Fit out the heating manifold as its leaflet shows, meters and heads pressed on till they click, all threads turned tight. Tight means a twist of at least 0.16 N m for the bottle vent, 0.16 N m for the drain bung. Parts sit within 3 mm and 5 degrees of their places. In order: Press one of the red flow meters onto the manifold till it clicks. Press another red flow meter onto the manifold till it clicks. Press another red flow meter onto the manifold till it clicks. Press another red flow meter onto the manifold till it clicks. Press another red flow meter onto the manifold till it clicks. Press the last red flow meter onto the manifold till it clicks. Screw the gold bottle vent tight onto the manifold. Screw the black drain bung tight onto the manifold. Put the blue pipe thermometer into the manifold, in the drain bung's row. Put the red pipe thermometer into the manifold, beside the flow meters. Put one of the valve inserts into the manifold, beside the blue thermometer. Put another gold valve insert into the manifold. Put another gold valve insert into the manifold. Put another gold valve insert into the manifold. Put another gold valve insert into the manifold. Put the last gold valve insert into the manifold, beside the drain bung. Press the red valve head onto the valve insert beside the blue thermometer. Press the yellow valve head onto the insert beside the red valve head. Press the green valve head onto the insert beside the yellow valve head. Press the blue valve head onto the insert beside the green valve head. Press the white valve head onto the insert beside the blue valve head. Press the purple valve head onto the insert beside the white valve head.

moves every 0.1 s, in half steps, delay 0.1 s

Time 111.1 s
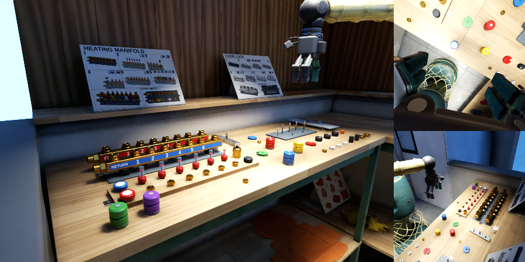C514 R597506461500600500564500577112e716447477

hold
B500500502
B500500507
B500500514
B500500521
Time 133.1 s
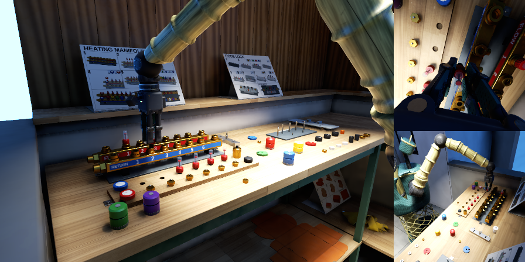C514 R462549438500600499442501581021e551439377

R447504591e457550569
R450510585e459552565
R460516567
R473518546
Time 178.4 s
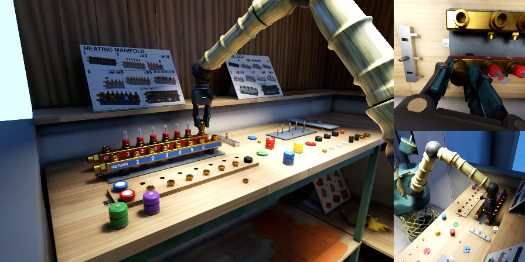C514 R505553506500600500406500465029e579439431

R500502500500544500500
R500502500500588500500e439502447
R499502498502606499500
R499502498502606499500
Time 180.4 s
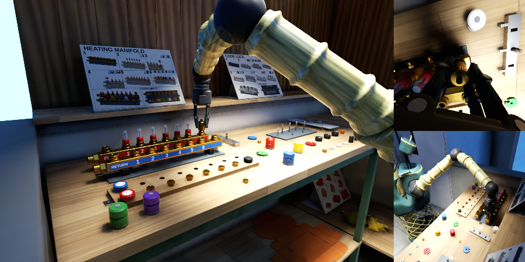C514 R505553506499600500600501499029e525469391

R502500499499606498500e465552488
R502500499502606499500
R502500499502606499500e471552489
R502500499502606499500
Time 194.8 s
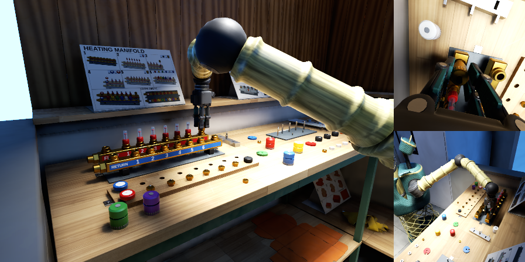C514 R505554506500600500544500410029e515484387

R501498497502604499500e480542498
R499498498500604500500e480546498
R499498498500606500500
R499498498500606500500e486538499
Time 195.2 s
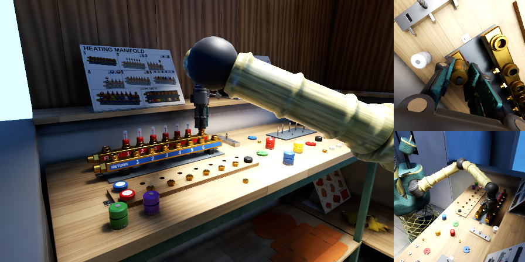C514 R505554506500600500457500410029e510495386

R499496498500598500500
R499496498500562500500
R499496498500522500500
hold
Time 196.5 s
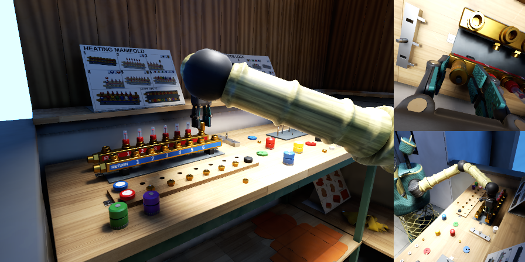C514 R505554506500600500425500434049e508500386

R502498499500398500500e513466499
R502496499500394500500
R499498498500394500500e515464498
R499498498500394500500
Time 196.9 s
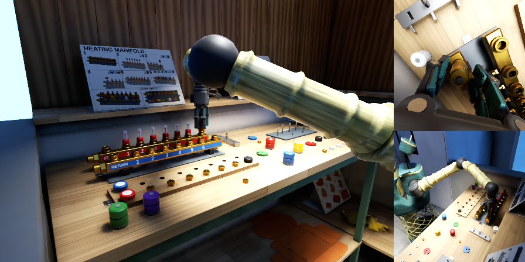C514 R505554506500600500490500400049e511493386

R501500497500394500500e518462503
R502498499500394500500
R502498499500394500500e522458506
R500498500500394500500
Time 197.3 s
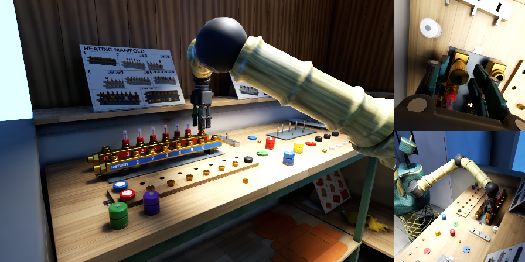C514 R505554506500600500565500424049e515484387

R500498500500394500500e526456508
R502498499500394500500
R501498497500394500500e531454510
R501498497500394500500
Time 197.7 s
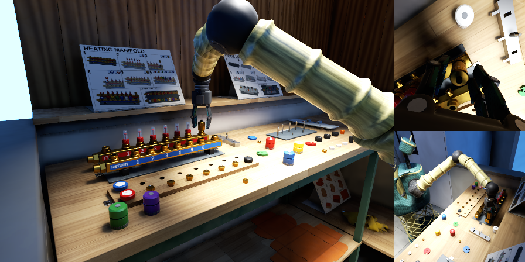C514 R505554506500600500600500493049e521474389

R499498498500396500500e537454516
R500498500500396500500
R502498499500394500500e543454521
R502498499500394500500
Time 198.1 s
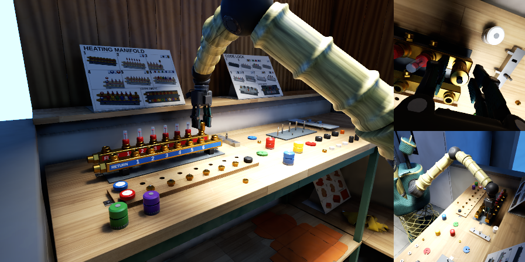C514 R505554506500600500575500567049e529464393

R501498497500394500500e548454527
R499498498500394500500
R500498500500396500500e552458534
R502498499498396501500
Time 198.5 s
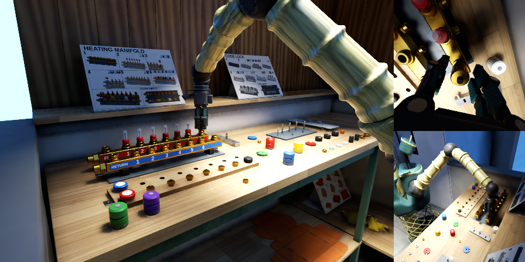C514 R505554506500600500494500600049e543451401

R502498499498394501500e558462540
R500498500500394500500
R499498498500396500500
R501498497500402500500e560472544
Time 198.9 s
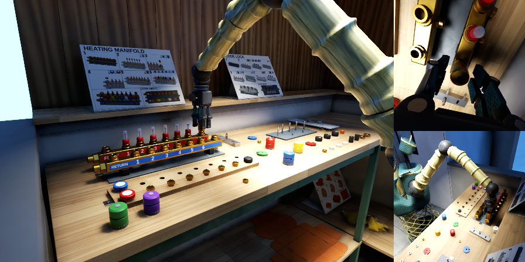C514 R505554506501600500431500573049e552445408

R502498499501438502500
hold
R498498497500498500500
hold
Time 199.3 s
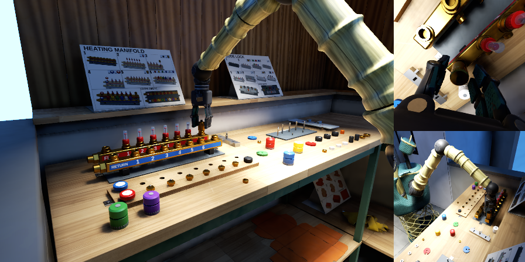C514 R505553506500600501410500543049e561441415

R502500499500500500460
R502500499500500500460
R501498497500502500460
R501498497500502500470
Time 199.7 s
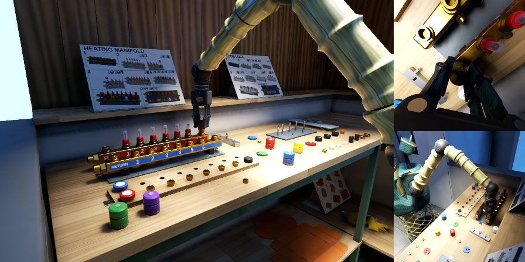C514 R505554506500600501410500543029e561441415

R501498497498508501500
R501498497500544500500
R501498497500584500500e444524459
R501498497500602500500
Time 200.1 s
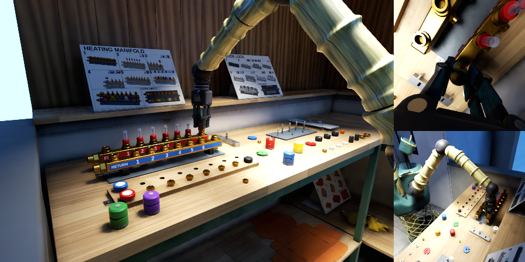C514 R505554506499600500422500562029e559442413

R501498497501606497500e430538451
R502498499501608497500
R501498497501608497500e433546456
R501498497501606497500
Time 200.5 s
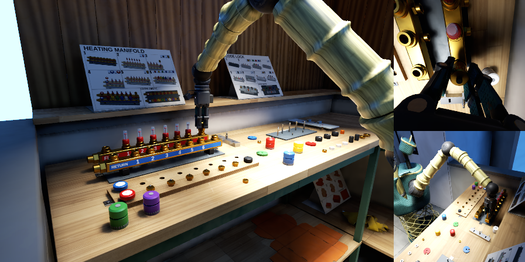C514 R505554506499600500490500599029e546449403

R501498497501606497500e439552464
R501498497502606499500e443554466
R501498497502606499500
R501498497502604499500e450552474
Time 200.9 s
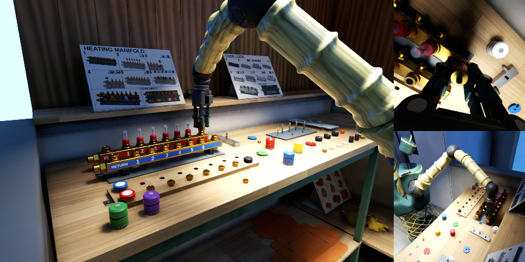C514 R505554506499600500564500577029e533459395

R501498497502606499500
R501498497501606497500e457554481
R501498497499606498500e460556484
R501498497500606500500
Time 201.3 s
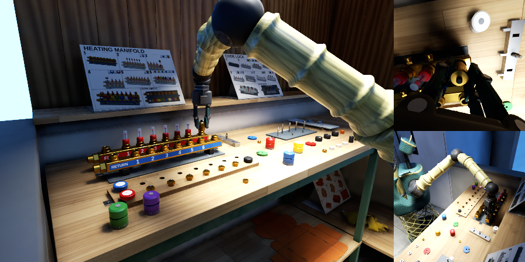C514 R505554506499600500600501508029e524470390

R501498497502604499500e467550487
R501498497501606497500e467554487
R501498497501606497500e472550491
R501498497500606500500e475546494
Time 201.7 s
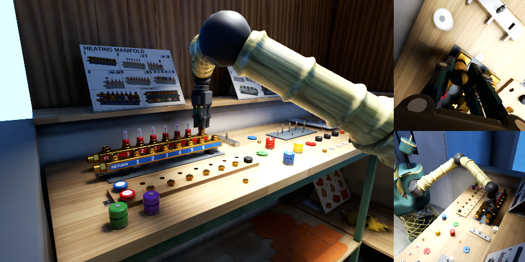C514 R505554506500600500575500434029e517481388

R501498497500606500500
R501498497500606500500e479544496
R499498498500604500500
R499498498500604500500e482542497
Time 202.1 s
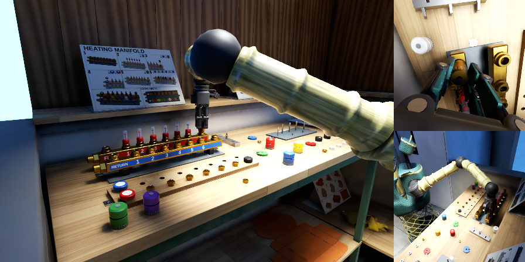C514 R505554506500600500505500400029e512490386

R499498498500606500500
R499498498500606500500e486538499
R499498498502598499500
R499496498502562499500
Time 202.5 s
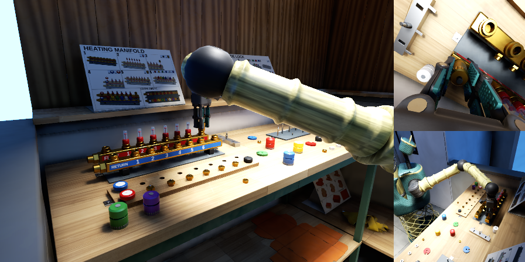C514 R505554506500600500433500426029e509498386

hold
R499496498500504500500
hold
hold
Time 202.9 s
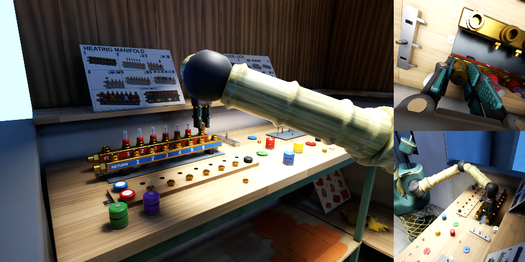C514 R505554506500600500420500440029e508500386

R499496498500498500520
Re497506499
R502498499
hold
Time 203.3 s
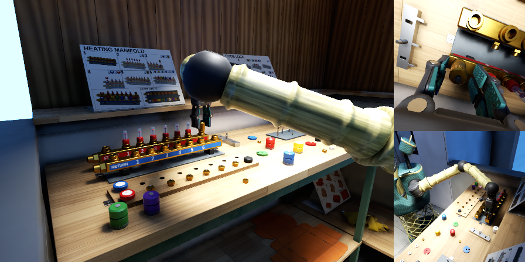C514 R505553506500600500421500439049e508501386

R502502499500492500500
R502498499500456500500
R501498497500416500500e511472498
R502496499500398500500
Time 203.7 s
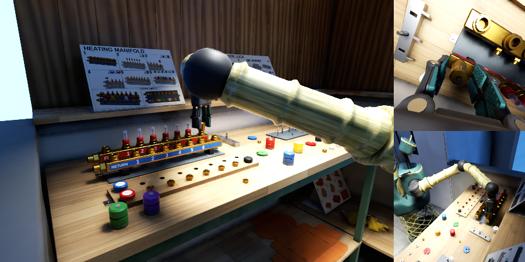C514 R505554506500600500436500423049e508499386

R499500498500394500500e513466499
R500498500500394500500
R502500499500394500500e515464503
R502496499500394500500
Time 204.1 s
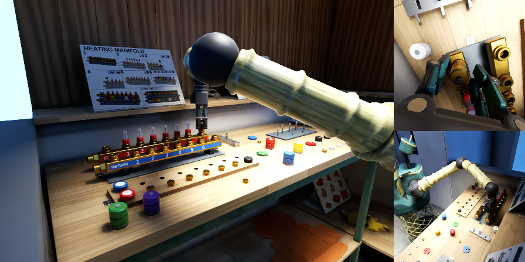C514 R505554506500600500511500401049e511492386

R500498500500396500500e520460502
R499498498500394500500e521460504
R501498497500394500500e522458506
R502498499500394500500
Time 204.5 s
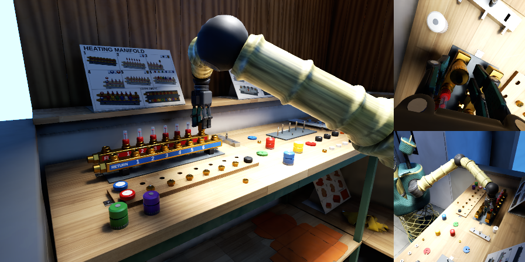C514 R505554506500600500579500438049e516483387

R502498499500394500500e529454511
R502498499500394500500
R499498498500394500500e533454513
R499498498500396500500
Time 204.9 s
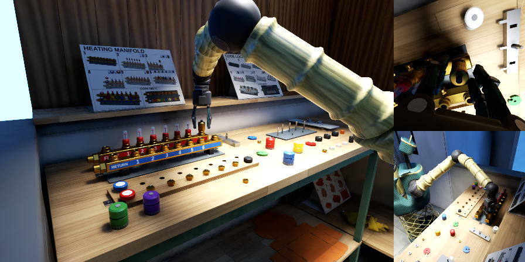C514 R505554506500600500599500513049e522472390

R502498499500394500500e536454518
R502498499500394500500
R501498497500394500500e544454523
R501498497500394500500
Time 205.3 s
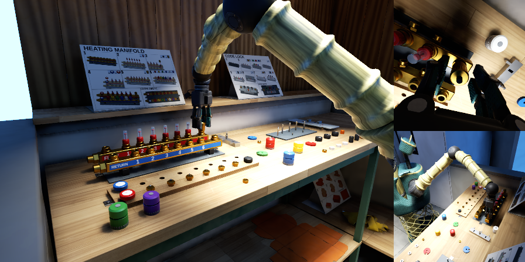C514 R505554506500600500560500580049e530462394

R500498500500396500500e550454531
R500498500500396500500
R501500497500394500500e556458537
R501498497500394500500
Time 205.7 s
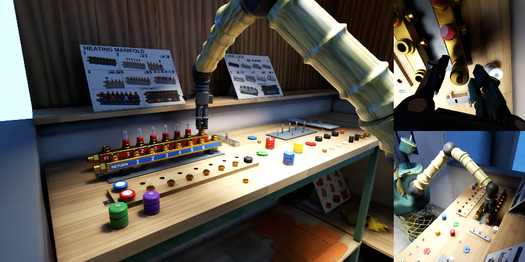C514 R505554506500600500485500599049e542452401

R500498500500396500500e559464542
R500498500498394501500
R499498498498402501500e560474544
R502498499500438500500
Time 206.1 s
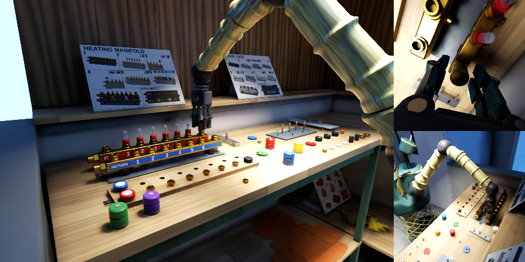C514 R505554506500600500419500558049e555444410

hold
hold
hold
hold
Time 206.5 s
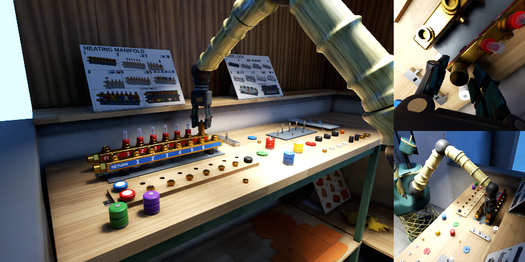C514 R505554506500600500410500543049e559442414

R499498498
R499498498500500500460
R499498498500500500460
R502498499500500500460
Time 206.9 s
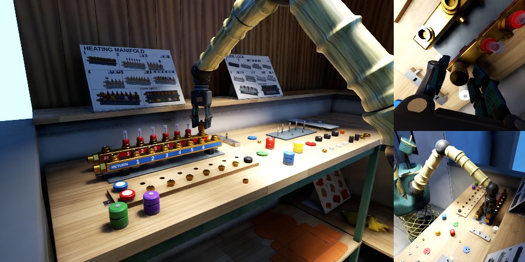C514 R505554506500600500410500543039e559442414

R502500499500500500470
hold
hold
R502500499500524500500
R502500499500564500500e459516469
